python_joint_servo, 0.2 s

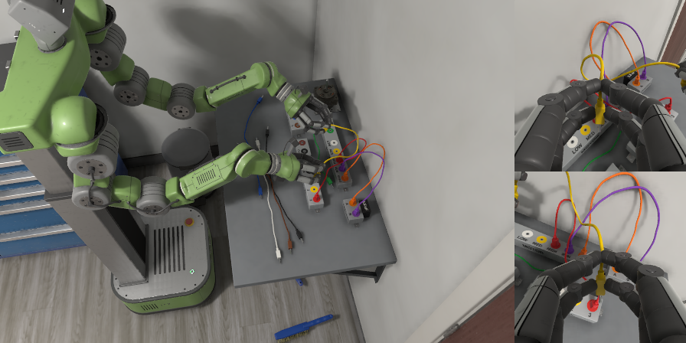R joints 1 -21 67 76 27 -73 83, 662 -187 170, 86 8 -51, 27 -92 30, 0, tips 18 -4 147, 18 7 147, -18 11 145, -18 -11 145. L joints -11 12 39 68 53 -72 73, 718 -45 195, 68 -61 -41, -70 -71 -8, 0, tips 18 6 147, 18 -5 147, -18 -11 146, -18 11 146. Torso joints 686. Base. Camera 440 -899 1246, 3 56 -82, 99 -14 -6
right.servo_j([0.026, -0.370, 1.164, 1.319, 0.473, -1.274, 1.453])
right.gripper.move(0.000)
right.move_thumb(0.018, -0.004, 0.147)
right.move_index(0.018, 0.007, 0.147)
right.move_middle(-0.018, 0.011, 0.145)
right.move_ring(-0.018, -0.011, 0.145)
left.servo_j([-0.186, 0.214, 0.689, 1.178, 0.926, -1.260, 1.281])
left.gripper.move(0.000)
left.move_thumb(0.018, 0.006, 0.147)
left.move_index(0.018, -0.005, 0.147)
left.move_middle(-0.018, -0.011, 0.146)
left.move_ring(-0.018, 0.011, 0.146)
torso.move(0.686)
base.move(0.000, 0.000, 0.000)

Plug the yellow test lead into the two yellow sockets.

right.servo_j([0.019, -0.342, 1.053, 1.399, 0.349, -1.138, 1.563])
right.move_thumb(0.018, 0.021, 0.131)
right.move_index(0.018, -0.029, 0.124)
right.move_middle(-0.018, -0.018, 0.128)
right.move_ring(-0.018, 0.018, 0.128)
left.servo_j([-0.179, 0.247, 0.661, 0.982, 0.945, -0.907, 1.066])
left.move_thumb(0.018, -0.020, 0.132)
left.move_index(0.018, 0.029, 0.124)
left.move_middle(-0.018, 0.021, 0.127)
left.move_ring(-0.018, -0.020, 0.127)
